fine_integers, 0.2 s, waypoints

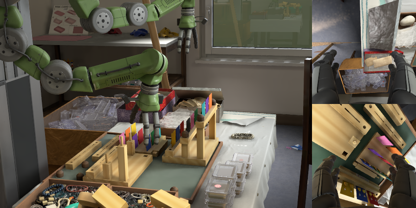R 405 46 105, -21 10 -97, -65 73 22, 126, tips 18 -75 146, 18 74 146, -18 74 146, -18 -74 147. L 383 668 294, 0 0 -100, 0 -100 0, 126, tips 18 74 147, 18 -74 147, -18 -74 147, -18 74 147. Base. Camera 980 -1340 621, -34 90 -27, 94 35 -3
40512,4567,10505,10705,-27715,-2585,12610,1844,-7461,14621,1842,7433,14625,-1842,7430,14630,-1842,-7378,14673,38267,66775,29390,31408,1,-24,12610,1842,7399,14658,1842,-7408,14654,-1842,-7408,14654,-1842,7405,14655,0,0,0

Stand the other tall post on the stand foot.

41335,6449,10244,7010,-28095,-2215,12610,1844,-7464,14592,1842,7424,14632,-1842,7373,14619,-1842,-7357,14609,38280,66769,29367,31407,0,-14,12610,1842,7402,14657,1842,-7409,14653,-1842,-7409,14653,-1842,7409,14653,1,3,1
